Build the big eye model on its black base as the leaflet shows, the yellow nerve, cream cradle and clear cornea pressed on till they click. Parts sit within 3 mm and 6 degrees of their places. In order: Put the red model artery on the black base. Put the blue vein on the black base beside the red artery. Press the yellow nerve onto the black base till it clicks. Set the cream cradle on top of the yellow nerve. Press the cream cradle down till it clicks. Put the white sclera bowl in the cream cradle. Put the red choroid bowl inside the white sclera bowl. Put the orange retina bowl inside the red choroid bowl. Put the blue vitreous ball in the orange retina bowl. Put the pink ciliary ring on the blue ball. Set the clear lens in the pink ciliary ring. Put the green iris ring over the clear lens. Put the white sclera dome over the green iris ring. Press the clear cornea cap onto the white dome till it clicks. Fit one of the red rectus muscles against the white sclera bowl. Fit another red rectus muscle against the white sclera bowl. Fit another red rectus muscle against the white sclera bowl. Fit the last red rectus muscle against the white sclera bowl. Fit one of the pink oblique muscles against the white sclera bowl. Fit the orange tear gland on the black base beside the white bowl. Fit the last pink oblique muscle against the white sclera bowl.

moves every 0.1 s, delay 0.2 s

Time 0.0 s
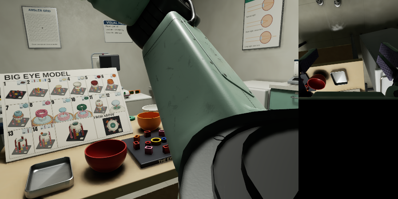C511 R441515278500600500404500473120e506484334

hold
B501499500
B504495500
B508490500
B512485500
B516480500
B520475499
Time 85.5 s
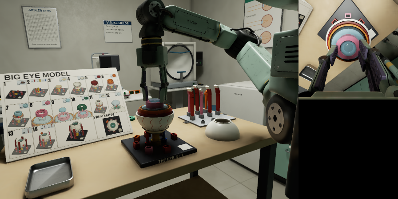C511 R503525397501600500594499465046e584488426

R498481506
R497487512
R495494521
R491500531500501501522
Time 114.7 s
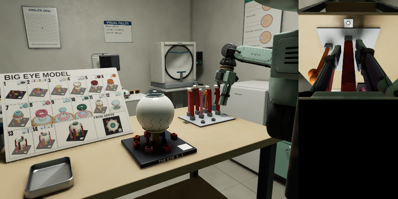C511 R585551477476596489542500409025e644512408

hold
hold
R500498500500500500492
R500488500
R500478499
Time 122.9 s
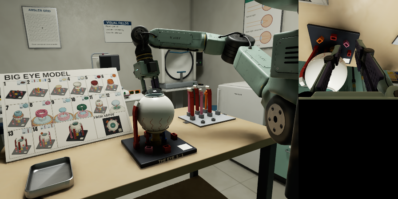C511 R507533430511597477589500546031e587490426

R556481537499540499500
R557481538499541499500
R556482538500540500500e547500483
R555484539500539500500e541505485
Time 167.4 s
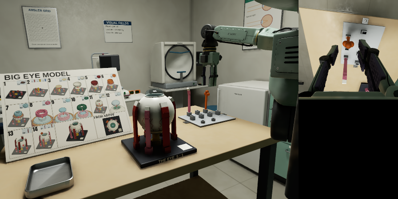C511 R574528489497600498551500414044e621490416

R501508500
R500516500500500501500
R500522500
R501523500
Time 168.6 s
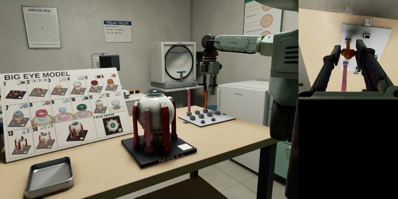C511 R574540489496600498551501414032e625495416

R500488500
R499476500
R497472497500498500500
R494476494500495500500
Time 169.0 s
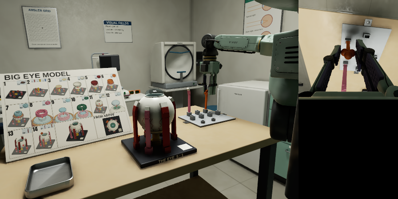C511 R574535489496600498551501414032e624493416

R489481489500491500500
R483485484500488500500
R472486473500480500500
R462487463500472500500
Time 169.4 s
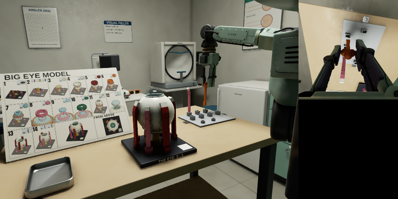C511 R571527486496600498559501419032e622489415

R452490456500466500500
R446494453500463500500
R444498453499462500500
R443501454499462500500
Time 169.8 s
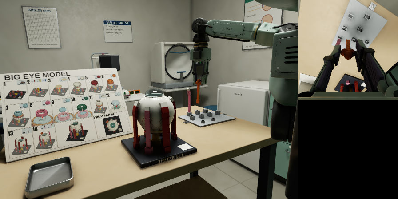C511 R551522469498600498589501454032e619487415

R443503455500463500500
R443504456500465500500
R442504455500464501500
R442504455500464501500e457507515
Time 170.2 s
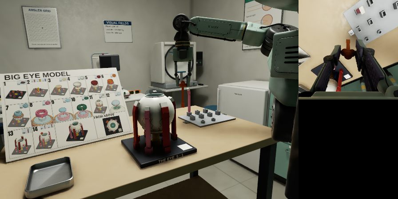C511 R527523451500600497600500505032e607487420

R444504456500465501500
R444505456500465501500
R445505454500464501500
R446506452500463500500
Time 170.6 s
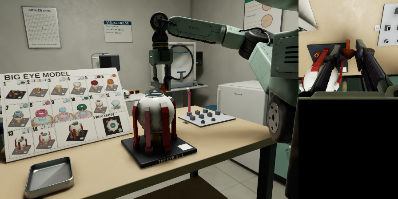C511 R503525434501600498585500553032e589489426

R455507452499465500500
R465509452499467499500
R479510458499472499500
R492509469499480498500
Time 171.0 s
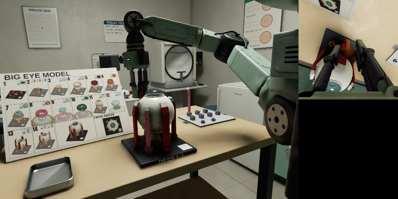C511 R483528415503600498548500588032e568491426

R500509478498486499500
R503508484498490499500
R503505491499494499500
hold
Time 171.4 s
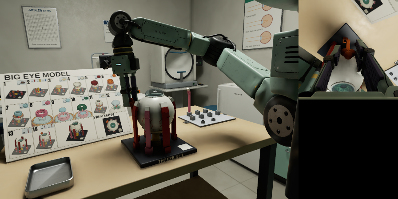C511 R481532404506600497526501596032e563494427

hold
hold
R500501501
R500503501
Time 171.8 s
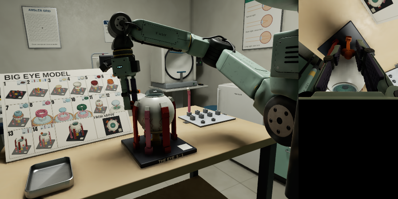C511 R482532404506600497524501597032e562494427

R500504501501500500500
R500505501
R501505500
R501504500500500501500
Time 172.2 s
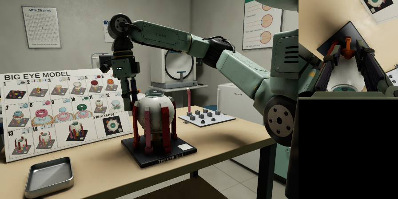C511 R482534404506600498524500597032e562494427

R502503500500500502500
R502503500501500502500
R502503500501500502500
R501504500
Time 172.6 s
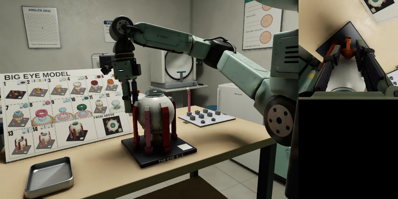C511 R482535404504600498524500597032e564495428

R501504500501500501500
R501505500501500501500
R501505500
R501505500500500501500
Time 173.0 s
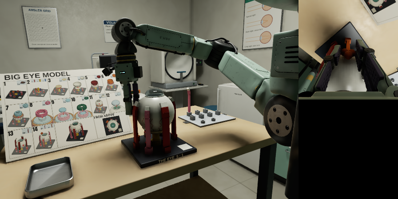C511 R483537404502600499524500597032e566496428

R501504500
hold
hold
R500501500
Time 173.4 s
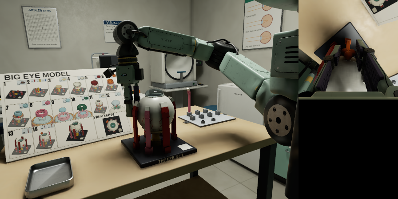C511 R483538403501600499524500597032e567496429

hold
R500501500501500500510
hold
R500501500500500500500
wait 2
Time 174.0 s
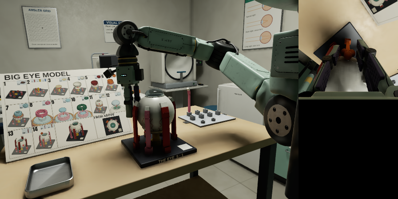C511 R483538403501600500524500597042e567496429

hold
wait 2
R495488502
R491476504
R492472507500504500500
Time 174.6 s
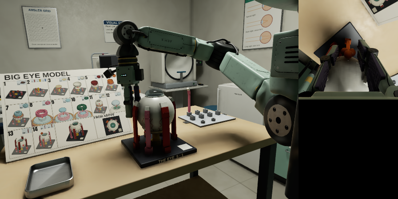C511 R483537404501600500524500597042e566496428

R498477511500508499500
R503482515500512499500
R509488518500515499500
R518492526499524498500
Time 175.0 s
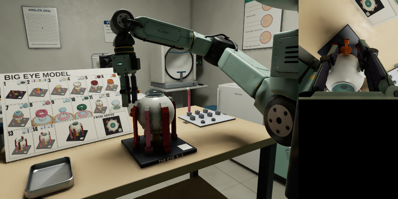C511 R481528407502600499531500595042e565491426

R528493534499532498483e529496503
R536496542498540497500e538496503
R542498546497545497500e544496501
R544499548497547497500
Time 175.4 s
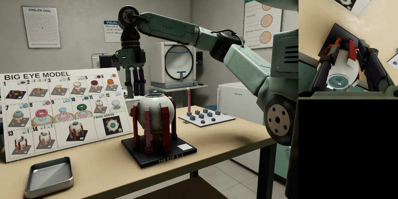C511 R490524418504600497563500577039e576489426

R543499546497545498500
R536499539497537498500
R528499530497528499500
R520498522498521499500
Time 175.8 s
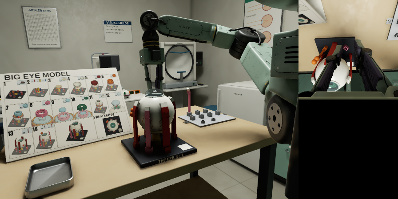C511 R508524437502599490597500524025e593487424

R518498520498518499500
R523497526497523500500e516511503
R532497536496531501500e522514503
R541496546495539501500e527510499
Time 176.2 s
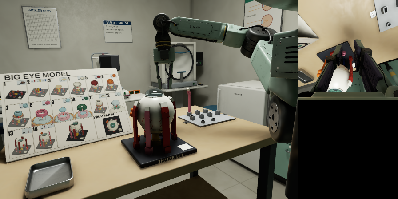C511 R518523447498599485599500488025e599488423

R545495550494543502500
R544497548494543503500
R542501546495541504500
R532505534497532503500
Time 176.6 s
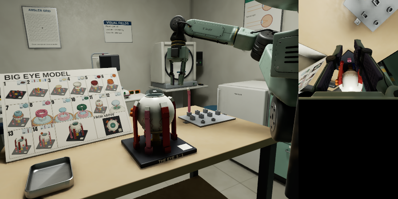C511 R534521464487597482581500441025e610491422

R523507523499524502500
R514509513499516502500
R511510508499512502500
R507507504
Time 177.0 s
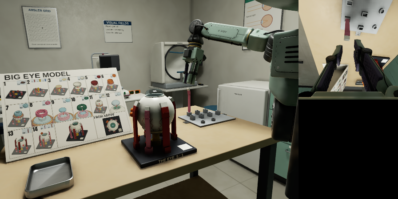C511 R547524476475596486547499412025e618493419

R502502501501502500500
hold
hold
R500511500
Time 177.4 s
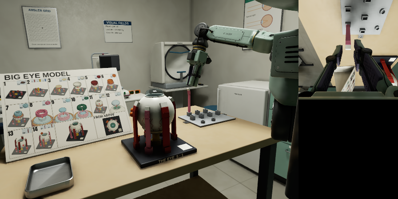C511 R549525477473595487542500409025e620493418

R500524500
R500537501
R501543501
R501544500
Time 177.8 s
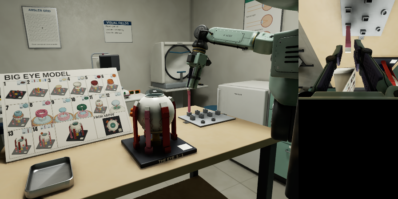C511 R549534477473595487542500409025e623497419

R501539500
R500529500500499500500
R500519500500499500483
R500509500
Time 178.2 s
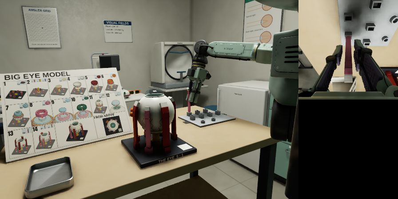C511 R549549478473595487542500409025e626504420

hold
hold
hold
hold
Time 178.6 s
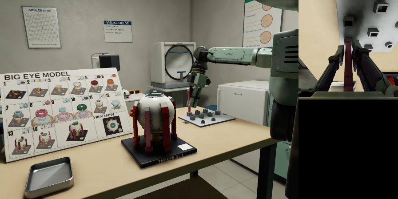C511 R549552478473595487543500410013e627505420

R500498500
R500489500
R500479499
R498475497
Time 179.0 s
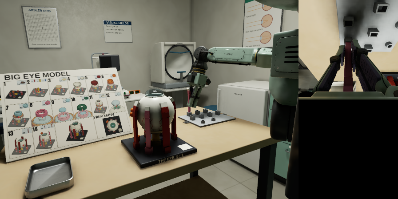C511 R549552478473595487543500410013e626504420

R497478495500498500500
R494482491500496500500
R491487485499494501500
R484490474499491501500
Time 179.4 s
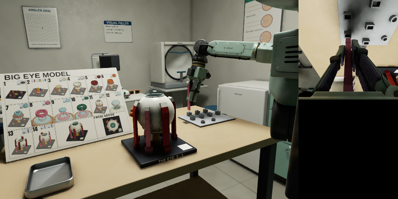C511 R548541476473595487545500411013e625500419

R478492464499487501500
R471495453499483501500
R467498447498481502500
R465501444498479502500
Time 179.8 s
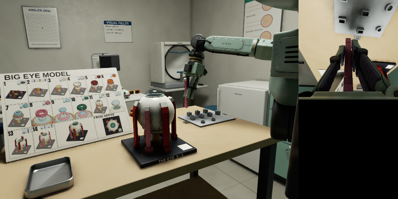C511 R539538462475595481560500420013e624498418

R466503443498479502500e485506510
R466506443498479501500
R466507443497480501500
R470507450497482501500
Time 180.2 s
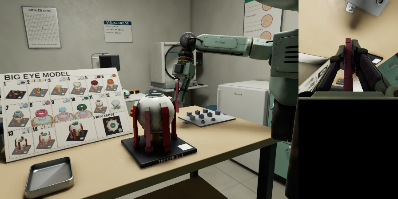C511 R524539439480594473580500441013e618499422

R475508457498484501500
R481507468499488501500
R487506478499492501500
R491506484499495501500
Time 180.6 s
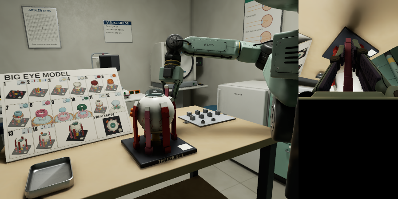C511 R514542423486593467591500459013e609500426

R492506487499496500500
R495504492500497500500
hold
hold
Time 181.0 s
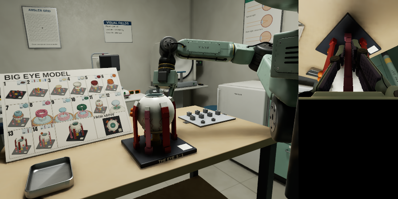C511 R510544417488593465594500466013e606501428

hold
hold
R500502500
R500504499
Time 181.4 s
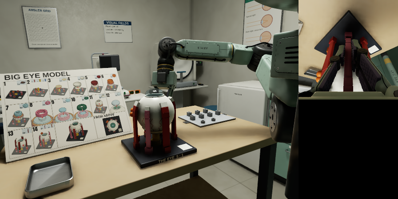C511 R510545416488593466594500466013e606501428

R500505499
R500505500501501500500
R500504500
R500504499501500499500
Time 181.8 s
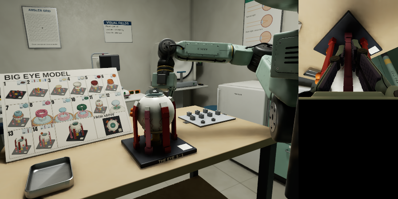C511 R510546416488593466594500466013e606501428

R500503499502500499500
R500503499
R500503499502500500500
R500504499
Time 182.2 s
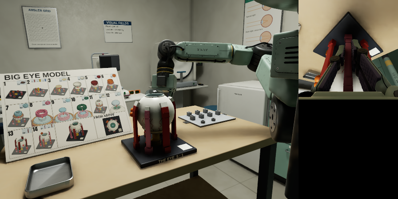C511 R510548416488594468594500466013e606500428

R500504499501500499500
R500505499501500499500
R500505499
R500505500501500500500
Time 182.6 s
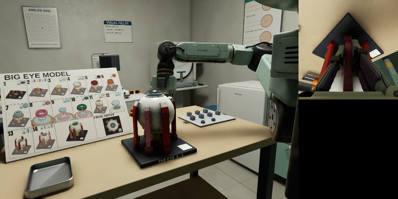C511 R510550415489595470594500466013e606500427

R500504500
hold
hold
R500500500
hold
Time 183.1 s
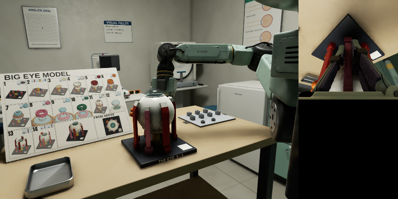C511 R510551415489595471594500466013e606500428

hold
hold
R500500500500500500510
hold
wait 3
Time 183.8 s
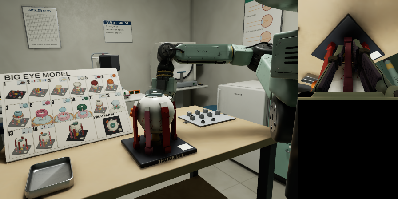C511 R510551415489595471594500466023e606500427

hold
R503497508
R505493517
R508484525
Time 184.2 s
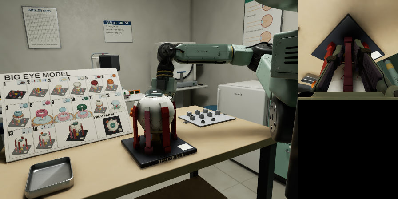C511 R510550416489595471594500466023e606500427

R508476527
R508469526
R507468523
R505474517
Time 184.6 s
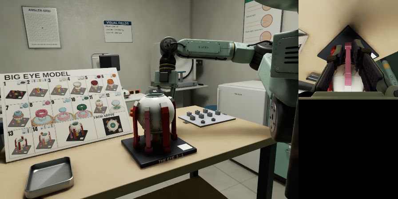C511 R514541427489595470594500466023e607498426

R503483512
R501491505
hold
R500500500
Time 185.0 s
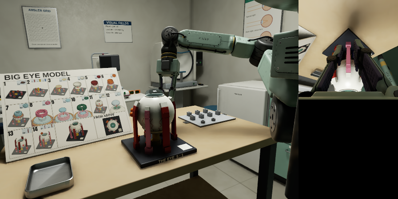C511 R515533432489595471594500466023e606496425

hold
hold
hold
hold
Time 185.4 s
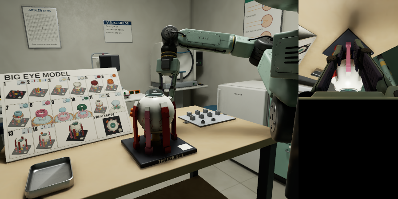C511 R515533432489595471594500466023e606496425

hold
hold
hold
hold
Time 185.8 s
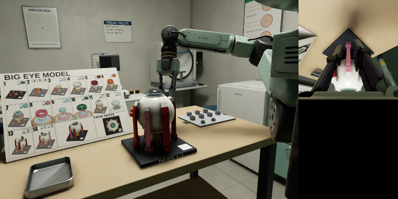C511 R515533432489595471594500466023e606496425

done
